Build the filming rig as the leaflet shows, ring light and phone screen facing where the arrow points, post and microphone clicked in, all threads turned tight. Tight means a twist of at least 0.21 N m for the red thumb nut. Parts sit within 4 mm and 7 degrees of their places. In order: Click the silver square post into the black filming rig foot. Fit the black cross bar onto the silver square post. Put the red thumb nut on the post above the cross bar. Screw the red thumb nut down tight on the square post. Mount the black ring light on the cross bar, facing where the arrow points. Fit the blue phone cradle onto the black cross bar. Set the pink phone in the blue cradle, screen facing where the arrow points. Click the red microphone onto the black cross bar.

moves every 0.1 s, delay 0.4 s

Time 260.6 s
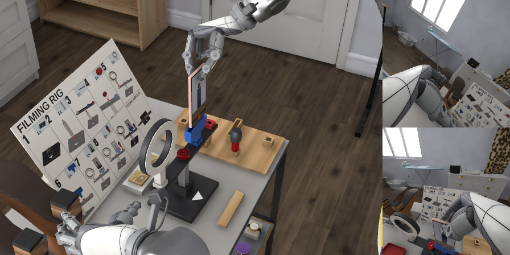C541 R504683504474584452412500548003t517539634i526559635m506558635r489547560e607634565 L460686406486543589597487522104t509510633i525388635m506387635r489387631e543703304

R500505498t498519493
R501505498t498519493
R501505498t498519493
R501505498t498519493
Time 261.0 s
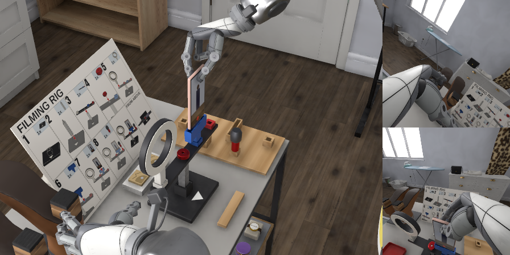C541 R503684504473583451411499546003t517539634i526559635m506558635r489547560e606635566 L460686406486543589597487522104t509510633i525388635m506387635r489387631e543703304

R501506498t498519493
R500506498t497519493
R500505498t497519493
R501505498t497519493
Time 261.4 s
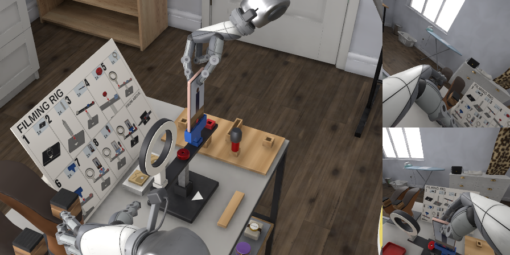C541 R503686504473583451411498546003t517539634i526559635m506558635r489547560e606635566 L460686406486543589597487521104t509510633i525388635m506387635r489387631e543703304

R501505498t497519493
R500505498t497519493
R500506498t497519493
R501506498t497519493
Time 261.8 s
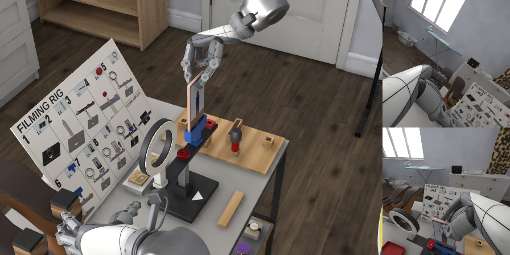C541 R503688504473583451411498546003t517539634i526559635m506558635r489547560e606636566 L460686406486543589597487521104t509510633i525388635m506387635r489387631e543703304

R501504498t497519493
R501502498t497519493
Rt497519493
Rt496519493
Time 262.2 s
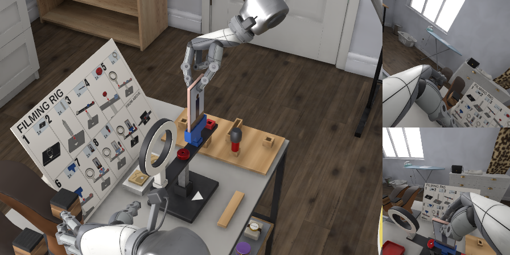C541 R503691504473583451411499546003t517539634i526559635m506558635r489547560e605636566 L460686406486543589597487521104t509510633i525388635m506387635r489387631e543703304

Rt496519493
Rt498511496i499495498m500495497
Rt500501500i500499500m500499500
Rt500499500i500501500m500501500
hold
Rt500500499i500501500m500501500
Rt500499500i500501500m500501500
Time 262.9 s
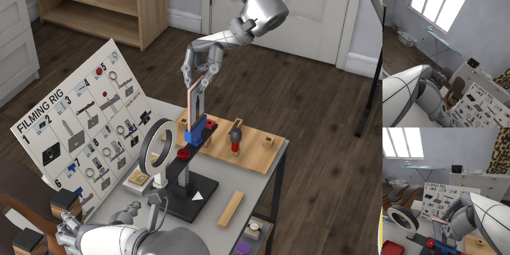C541 R503691504473583451411498546006t516538634i526560636m506559635r489547560e605637566 L460686406486543589597487521104t509510633i525388635m506387635r489387631e543703304

Rt499496500i500505500m500505500
Rt499492500i500509500m500509500r500498505
Rt499494500r500497507
Rt500498500m501505500r500498508
Rr500499506
hold
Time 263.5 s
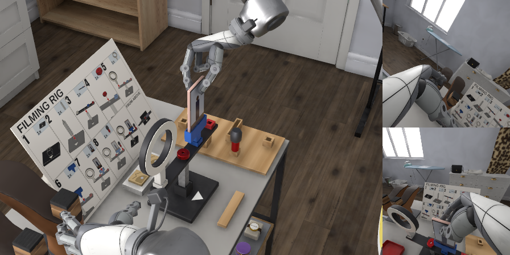C541 R503692504473583451411499546015t516534634i526565635m506564635r489546561e605637566 L460686406486543589597487521104t509510633i525388635m506387635r489387631e543703304

Rr500499502
hold
Rr500500501
hold
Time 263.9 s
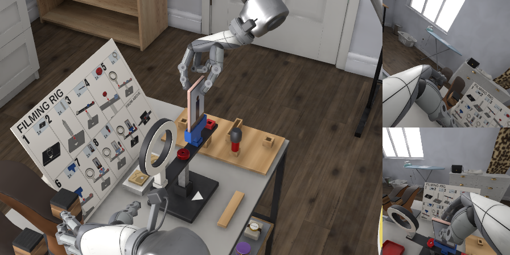C541 R503692504473583451411499546022t515531634i526570636m507569635r489544570e605637566 L460686406486543589597487521104t509510633i525388635m506387635r489387631e543703304

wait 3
R500502498
hold
R501501498
hold
hold
R502491501
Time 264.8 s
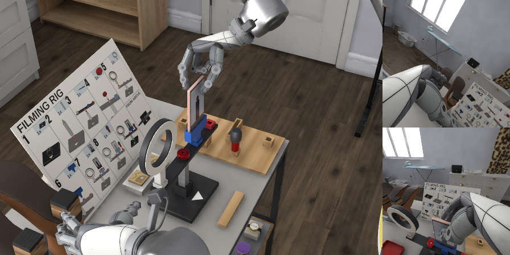C541 R503692504473583451411499546022t515531634i526570636m507569635r489544571e605637566 L460686406486543589597487521104t509510633i525388635m506387635r489387631e543703304

R504481505t500498500i500502500m500502500e521504511
R507474508501499500500t499495500i500505500m500506500
R509469510t499492500i500508500m500509500
R513466512t499491500i500509500m500509500
R517465513500500499500
R522472513
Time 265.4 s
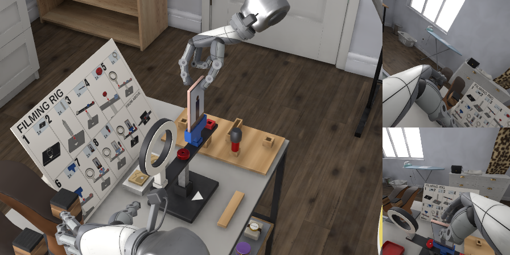C541 R504686506473583452411498546024t515531634i526571635m507570635r489544571e609636567 L460686406486543589597487521104t509510633i525388635m506387635r489387631e543703304

R525484512
R526500511e537516517
R526514510e537519517
R525527508501499499500e535524518
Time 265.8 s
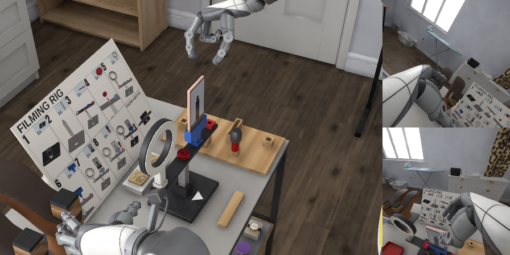C541 R511671512474584452411499546043t514521634i526580636m507580635r489544571e618636570 L460686406486543589597487521104t509510633i525388635m506387635r489387631e543703304

R523538508e533527518
R520544507e530528517
R517547507e527527515
R513548508e524525512
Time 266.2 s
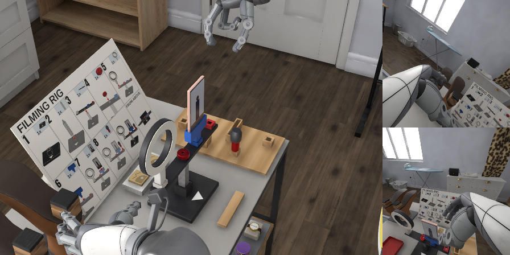C541 R522673518474584452411498546044t514521634i526581636m507581635r489544571e630641575 L461686406486543589597487521104t509510633i525388635m506387635r489387631e543704304

R511549508501499498500e521524511
R509549509e518523510
R506549509e516521509
R505546508e512519507
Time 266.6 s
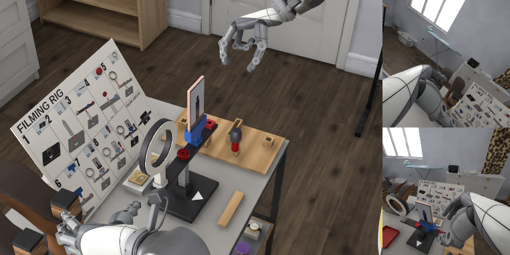C541 R531692522474584452411498545044t514521634i526581636m507581635r489544571e637648580 L461686406486543589597487521104t509510633i525388635m506387635r489387631e543703304

R503543507e508517506
R501537506
R501533505501500499500
R500528504
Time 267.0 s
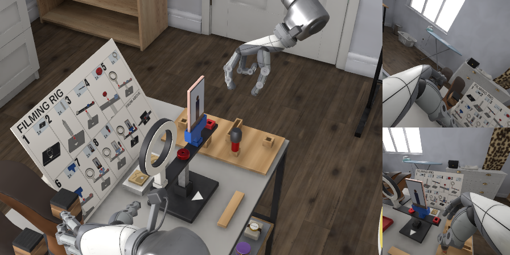C541 R534714527476585452410499544044t514521634i526581636m507581635r489544571e639655582 L460686406486543589597487521104t509510633i525388635m506387635r489387631e543704304

R499523502
R499518500
R500513498
R500507497
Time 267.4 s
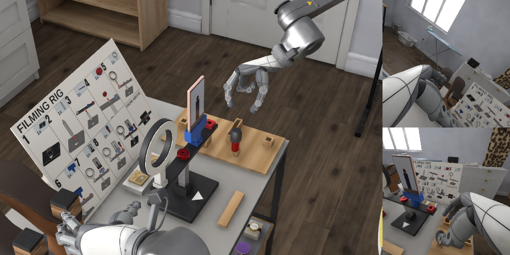C541 R534729531477585453410500544044t514521634i526581636m507581635r489544571e636658584 L460686406486543589597487522104t509510633i525388635m506387635r489387631e543703304

R500503496
hold
hold
R499507494
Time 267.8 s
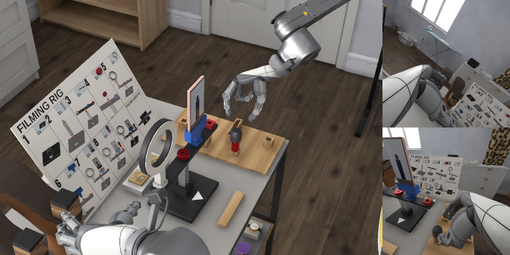C541 R534736532477585453410500544044t514521634i526581636m507581635r489544571e634660585 L460686406486543589597487522104t509510633i525388635m506387635r489387631e543703304

R498513492
R497517491499500500500
R497519490e493506502
R497517490
